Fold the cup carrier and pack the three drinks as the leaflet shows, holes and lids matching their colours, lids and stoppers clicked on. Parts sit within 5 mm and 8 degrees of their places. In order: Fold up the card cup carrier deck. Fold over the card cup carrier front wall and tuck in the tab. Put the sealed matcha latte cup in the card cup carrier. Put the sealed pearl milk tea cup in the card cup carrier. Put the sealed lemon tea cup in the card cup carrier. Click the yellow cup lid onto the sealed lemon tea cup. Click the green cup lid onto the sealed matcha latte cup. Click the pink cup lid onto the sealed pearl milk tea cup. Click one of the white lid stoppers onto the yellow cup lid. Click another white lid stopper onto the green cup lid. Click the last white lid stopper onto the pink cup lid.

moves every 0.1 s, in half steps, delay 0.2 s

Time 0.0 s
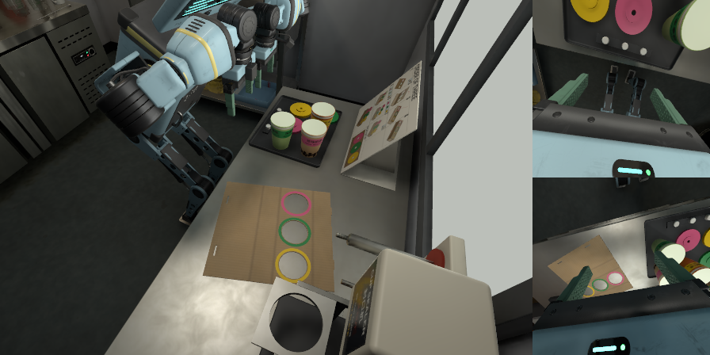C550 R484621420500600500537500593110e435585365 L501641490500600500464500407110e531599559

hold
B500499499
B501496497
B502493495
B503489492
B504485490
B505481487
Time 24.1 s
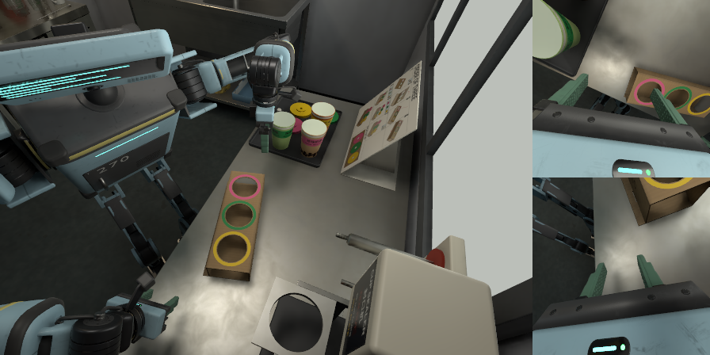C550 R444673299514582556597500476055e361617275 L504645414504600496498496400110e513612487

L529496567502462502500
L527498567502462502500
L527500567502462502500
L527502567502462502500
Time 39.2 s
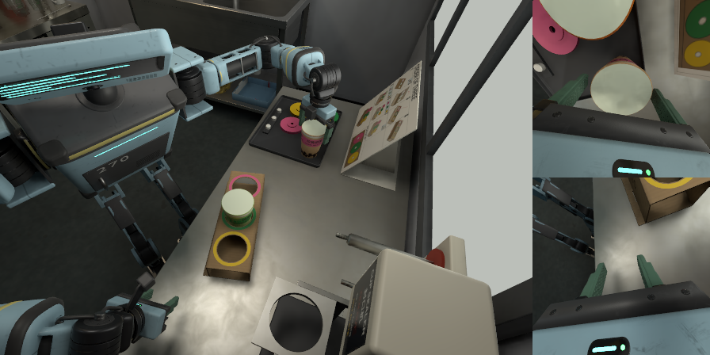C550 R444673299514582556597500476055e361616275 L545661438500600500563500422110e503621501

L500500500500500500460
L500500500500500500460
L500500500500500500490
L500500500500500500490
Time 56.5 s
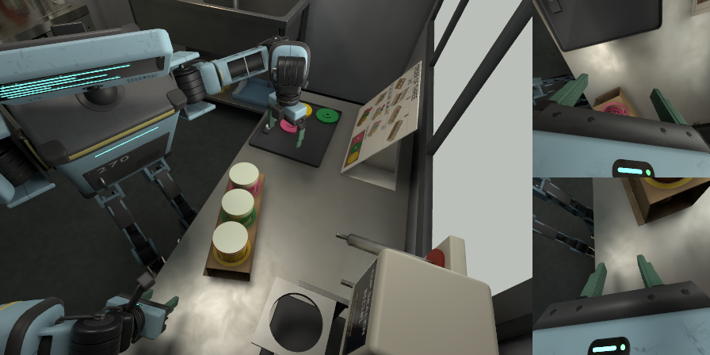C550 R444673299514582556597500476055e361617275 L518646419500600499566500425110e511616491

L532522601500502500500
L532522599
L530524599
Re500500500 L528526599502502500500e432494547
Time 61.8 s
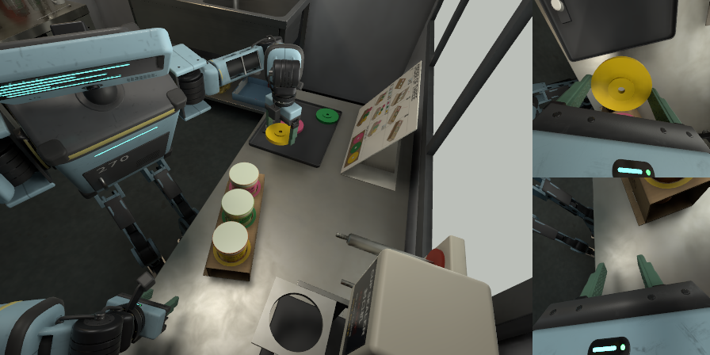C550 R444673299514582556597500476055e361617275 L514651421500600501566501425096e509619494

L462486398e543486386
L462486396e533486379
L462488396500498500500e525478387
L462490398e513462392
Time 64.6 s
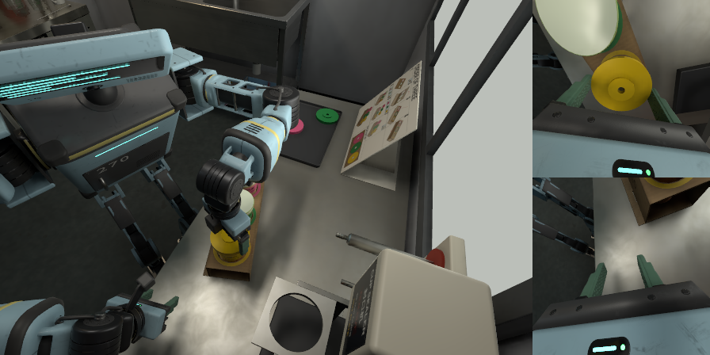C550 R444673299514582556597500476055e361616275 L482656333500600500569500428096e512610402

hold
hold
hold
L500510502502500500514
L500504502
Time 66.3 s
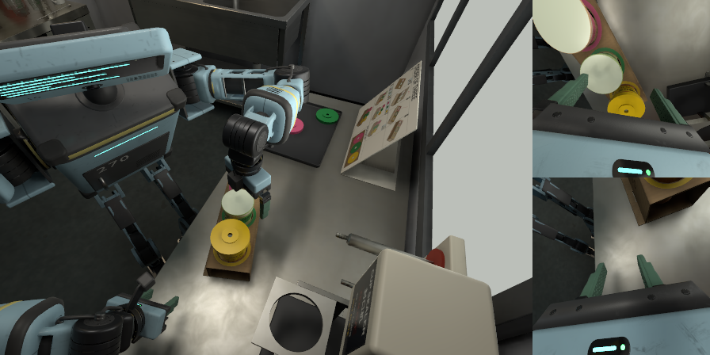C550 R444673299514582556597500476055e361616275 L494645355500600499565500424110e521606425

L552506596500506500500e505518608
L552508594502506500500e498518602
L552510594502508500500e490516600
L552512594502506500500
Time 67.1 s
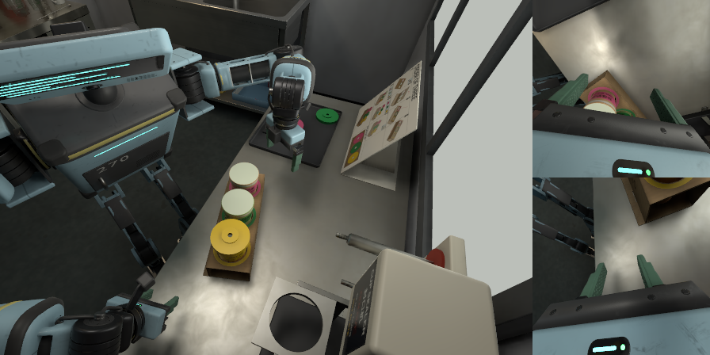C550 R444673299514582556597500476055e361616275 L516648397500600500557500418110e520614471

L550516594502506500500
L552518594502506500500
L552520594500506500500
L552520594500506500500
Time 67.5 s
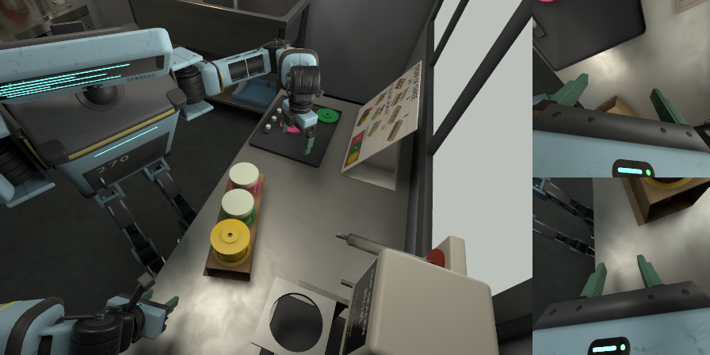C550 R444673299514582556597500476055e361616275 L526651416500600500554500416110e512618490

L550520594502506500500
L552520594502506500500e462512542
L552522594500506500500e466514537
L550524594500506498500
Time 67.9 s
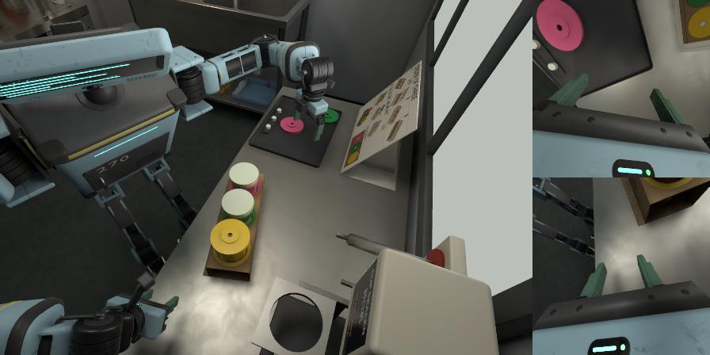C550 R444673299514582556597500476055e361616275 L538655436500600500550500413110e502620503

L550524594502508498500
L550526594502508500500
L550526592500506500500
L550530592502506500500e492508510
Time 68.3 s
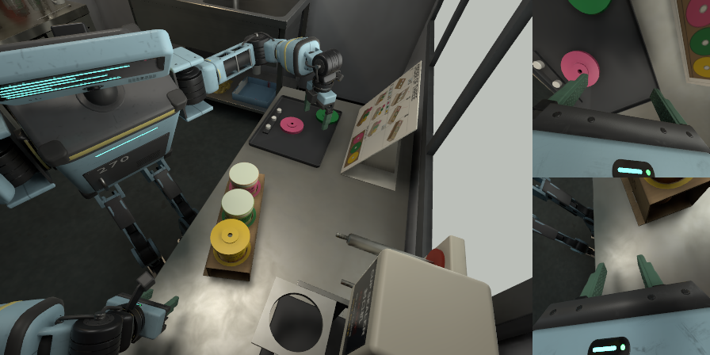C550 R444673299514582556597500476055e361617275 L550661459500600500545500411110e494622509

L550532592502506498500
L548534588502506498500
L541538578502506500500
L533540561
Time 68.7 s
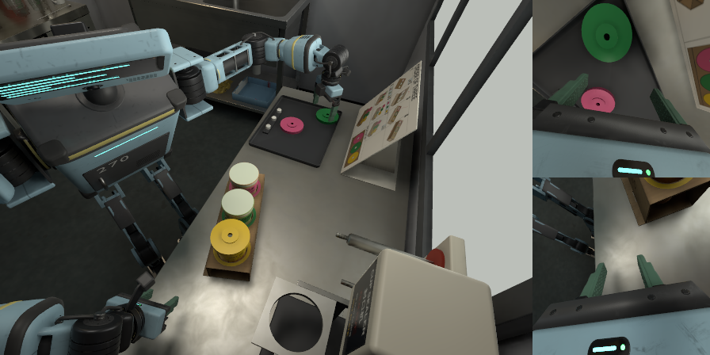C550 R444673299514582556597500476055e361616275 L561667479500600500540500408110e492623511

L521536535500502498500
L508530510500502498500
L500518498
hold
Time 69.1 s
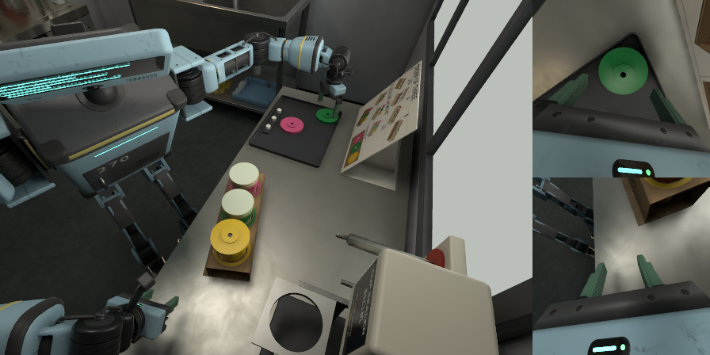C550 R444673299514582556597500476055e361616275 L568675493500600500538500407110e494622510

hold
hold
L502506498500498500495
L504514496
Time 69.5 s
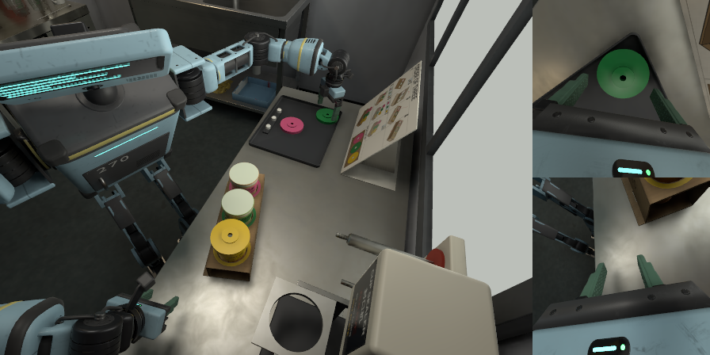C550 R444673299514582556597500476055e361616275 L568678493500600500537500407110e494622510

L504520496
L500524498
L500526500
L500524502
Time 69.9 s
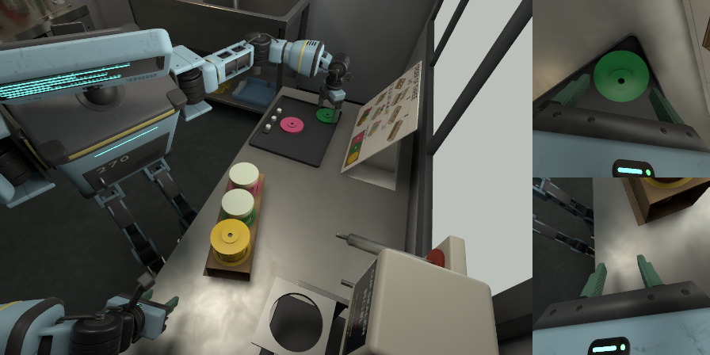C550 R444673299514582556597500476055e361616275 L569681492500600500538500408105e494622509

L500514500
hold
hold
hold
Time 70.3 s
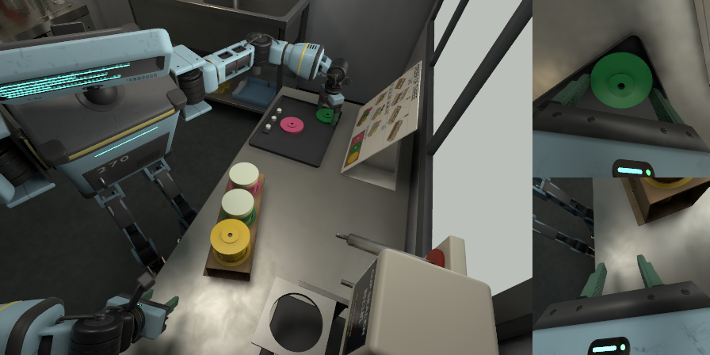C550 R444673299514582556597500476055e361616275 L569685492500600500538500408105e495622509

L500500500500500500460
L500500500500500500460
L500500500500500500460
L500500500500500500490
L500490500500500500490
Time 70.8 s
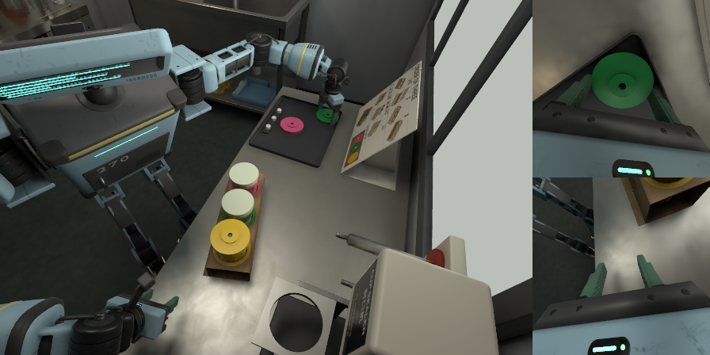C550 R444673299514582556597500476055e361616275 L569685492500600500538500408096e494622509

L500472498500498500490e498506504
L489458482
L472452455500496500500
L459454432500494500500
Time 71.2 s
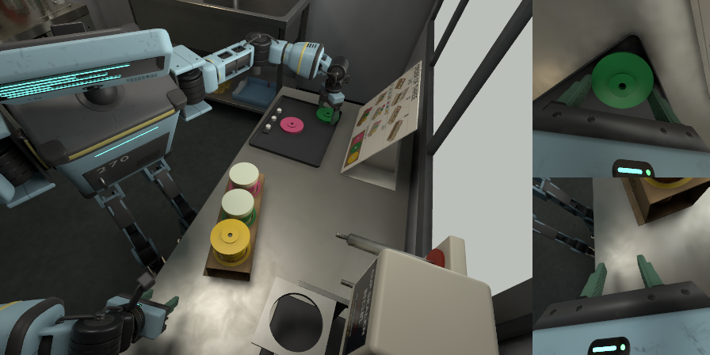C550 R444673299514582556597500476055e361617275 L569682492500600500539500408096e494623509

L449460420500492500500
L446464412498492502500e496504506
L444466410498494502500e502506498
L444468410498494502500e508500492
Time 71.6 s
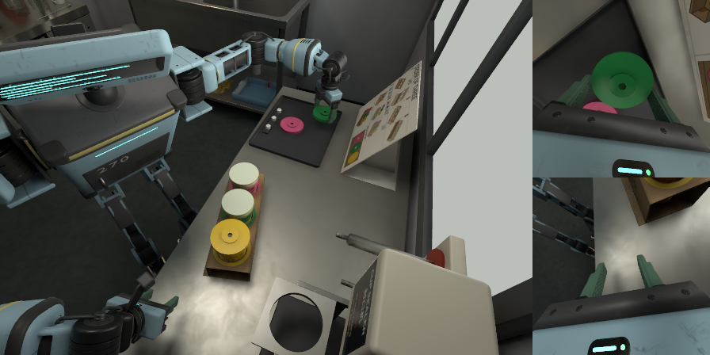C550 R444673299514582556597500476055e361617275 L560672479501600501542500409096e491622512

L444470408498492502500e514498489
L444472408500492500500e521498483
L442472407500494500500
L442472407498494502500
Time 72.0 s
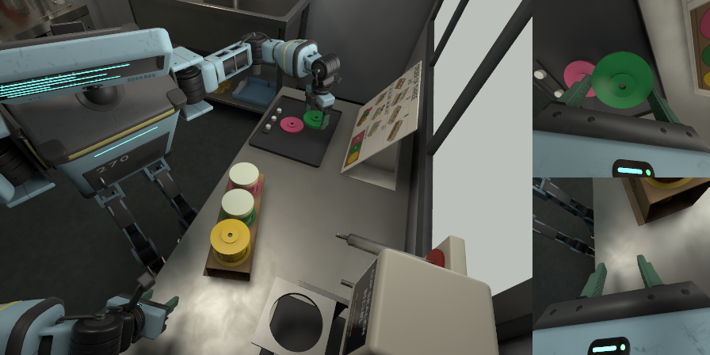C550 R444673299514582556597500476055e361616275 L548665460500600500547500412096e492623511

L442474407498494502500
L442476407498492502500
L442476407500492502500
L442476407500494500500
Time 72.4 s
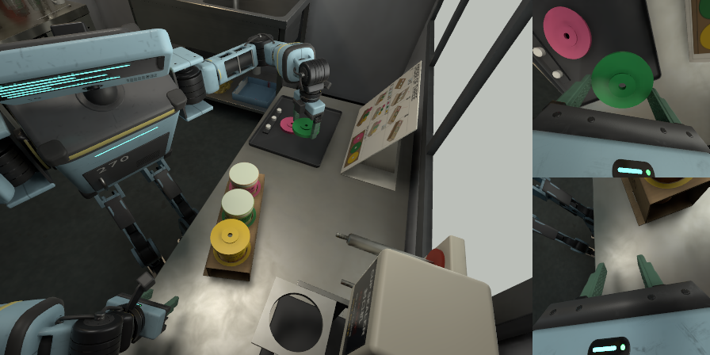C550 R444673299514582556597500476055e361616275 L536659440501600500552500414096e499621505

L442476407498494500500
L442478409498492502500e547482428
Re498496500 L442478409500492502500e547476420
L442480407500494500500e544478414
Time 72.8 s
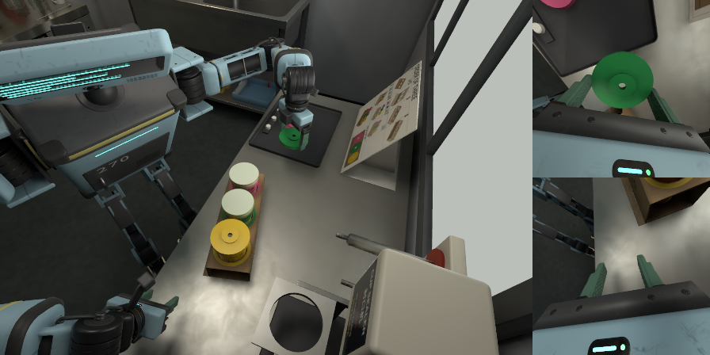C550 R444673299514582556597500476055e361616275 L523654420501600500556500417096e510619493

L442480407500494500500e540480406
L442480407498492500500e532478397
L442482407498492500500e524474395
L440484409500494500500e517470393
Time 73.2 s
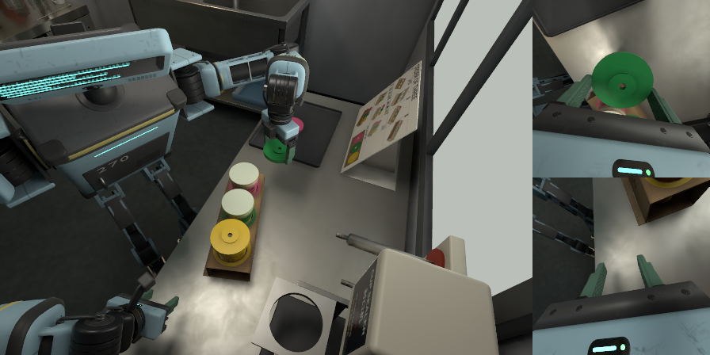C550 R444673299514582556597500476055e361616275 L510650400500600501560500420096e520614473

L440486409500494500500
L442488407498492500500
L442492407498492500500
L444498414498494500500e486480401
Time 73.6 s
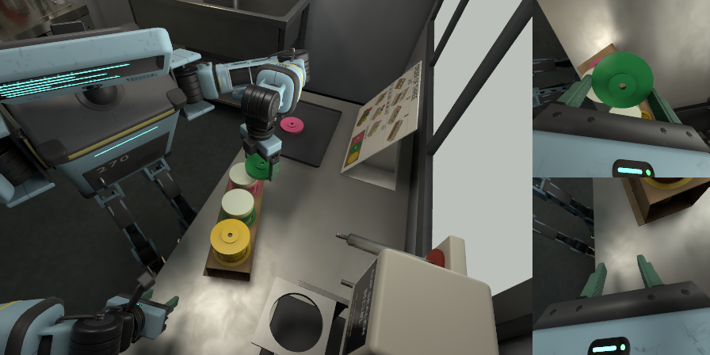C550 R444673299514582556597500477055e361616275 L497646380500600501565500424096e524608449

L451508424498494500500
L466518447
L485526475
L498524496
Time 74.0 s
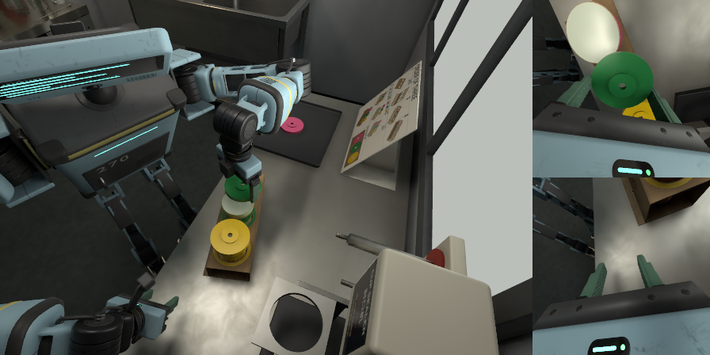C550 R444673299514582556597500476055e361616275 L486645361500600500569500427096e521605427

hold
hold
hold
L498510500
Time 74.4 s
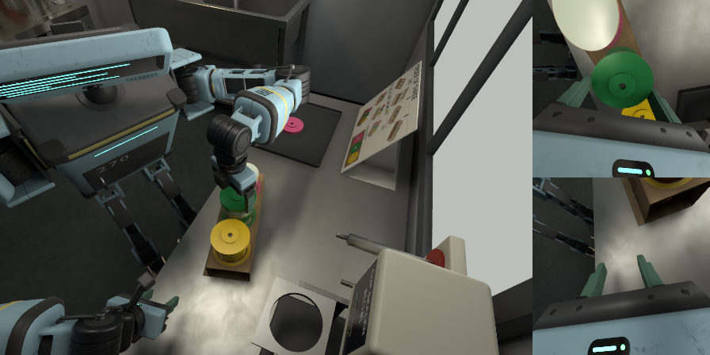C550 R444673299514582556597500476055e361616275 L484650358500600500569500428096e521607424

L498522502
L500524502
L500520500
L500520500
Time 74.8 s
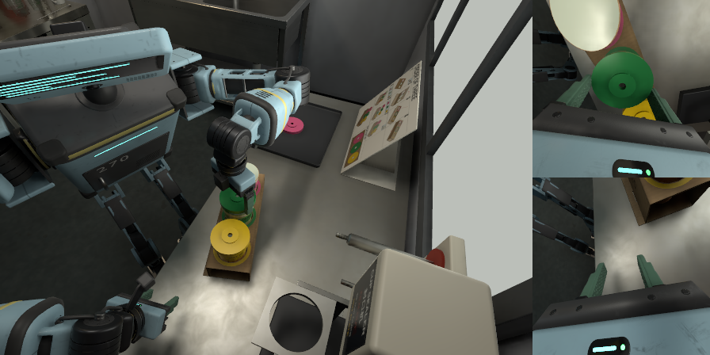C550 R444673299514582556597500476055e361616275 L483652358500600500569500428096e521608424

L500520500
L502518500
L502518502
hold
